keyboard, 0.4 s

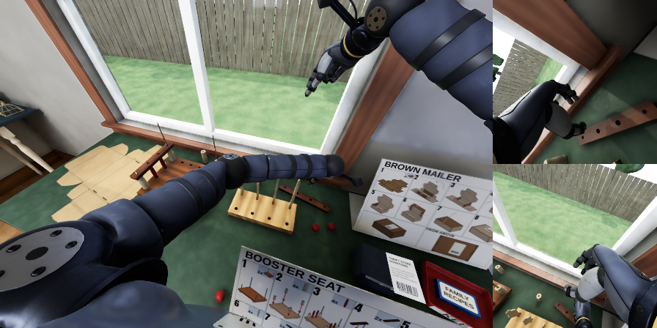R 180 188 491, -36 92 15, 31 -3 95, 25, tips 15 19 124, 15 74 125, 6 43 74, -10 40 66, -22 39 60. L 286 559 468, -19 97 14, -48 3 -88, 47, tips 15 -16 124, 24 -78 125, 6 -78 125, -10 -40 66, -21 -39 60. Base. Head 24 46. Camera 679, 0 71 70, 100 0 0

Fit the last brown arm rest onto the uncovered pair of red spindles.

L> a6 f56 s33 i1 e2 j3
